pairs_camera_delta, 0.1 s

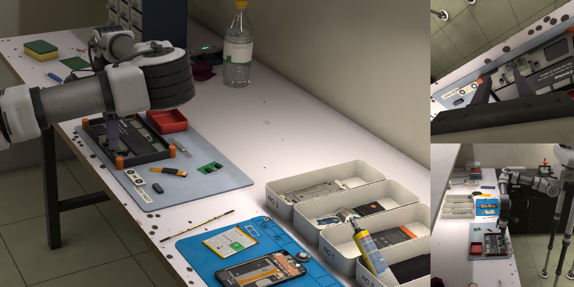R -226 -12 1580, -4 88 47, -23 -46 85, 45. Camera 1596, 5 -88 -47

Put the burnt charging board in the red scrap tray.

position x=-13 y=-6 z=+19 rotation rx=+0.7 ry=-12.8 rz=-6.8
